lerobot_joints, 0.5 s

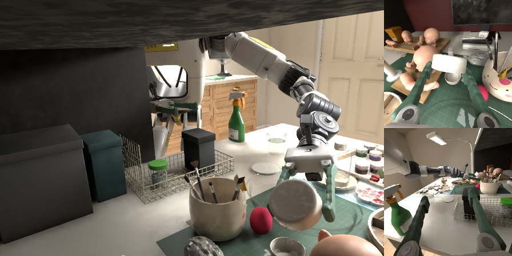R joints 70 16 -115 128 54 -26 -170, 327 165 182, 47 88 0, 88 -47 0, 106. L joints 70 51 -40 67 -19 6 39, 832 493 96, 89 -31 -34, -41 -87 -28, 82. Torso joints 366. Camera 1275 394 377, -94 -21 -27, -20 98 -5
{"right_j1.pos": 69.7, "right_j2.pos": 15.9, "right_j3.pos": -114.6, "right_j4.pos": 127.6, "right_j5.pos": 54.0, "right_j6.pos": -26.3, "right_j7.pos": -170.1, "right_grip.pos": 86, "left_j1.pos": 70.3, "left_j2.pos": 51.2, "left_j3.pos": -40.0, "left_j4.pos": 67.0, "left_j5.pos": -18.5, "left_j6.pos": 6.3, "left_j7.pos": 38.8, "left_grip.pos": 66, "t1.pos": 366.0}

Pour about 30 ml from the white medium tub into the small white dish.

{"right_j1.pos": 69.7, "right_j2.pos": 15.9, "right_j3.pos": -114.6, "right_j4.pos": 127.7, "right_j5.pos": 54.0, "right_j6.pos": -26.2, "right_j7.pos": -170.2, "right_grip.pos": 86, "left_j1.pos": 71.2, "left_j2.pos": 53.0, "left_j3.pos": -39.8, "left_j4.pos": 69.9, "left_j5.pos": -19.7, "left_j6.pos": 4.6, "left_j7.pos": 40.6, "left_grip.pos": 56, "t1.pos": 365.6}
